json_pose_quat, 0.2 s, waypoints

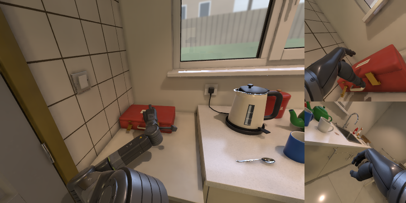R 484 -81 1023, 42 5 -90, 90 10 43, 20, tips 15 29 124, 23 64 125, 6 65 125, -10 40 66, -21 39 60. L 186 744 966, 11 78 -61, -9 -61 -79, 96, tips 15 12 123, 23 -104 125, 6 -106 125, -10 -40 66, -22 -39 59. Base. Head 76 23. Camera 56 91 1367, 19 89 -41, 97 -24 -8
{"right": {"position": [0.484, -0.081, 1.023], "rotation": [0.144, 0.652, 0.726, 0.164], "gripper": 0.020, "thumb": [0.015, 0.029, 0.124], "index": [0.023, 0.064, 0.125], "middle": [0.006, 0.065, 0.125], "ring": [-0.010, 0.040, 0.066], "little": [-0.021, 0.039, 0.060]}, "left": {"position": [0.186, 0.744, 0.966], "rotation": [0.439, -0.896, 0.064, -0.030], "gripper": 0.096, "thumb": [0.015, 0.012, 0.123], "index": [0.023, -0.104, 0.125], "middle": [0.006, -0.106, 0.125], "ring": [-0.010, -0.040, 0.066], "little": [-0.022, -0.039, 0.059]}, "base": [0.000, 0.000, 0.000], "head": [1.331, 0.401]}

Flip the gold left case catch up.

{"right": {"middle": [0.006, 0.064, 0.125], "little": [-0.021, 0.040, 0.060]}, "left": {"position": [0.170, 0.747, 0.963], "rotation": [0.443, -0.895, 0.052, -0.025], "gripper": 0.095, "index": [0.023, -0.105, 0.125], "little": [-0.021, -0.039, 0.059]}}
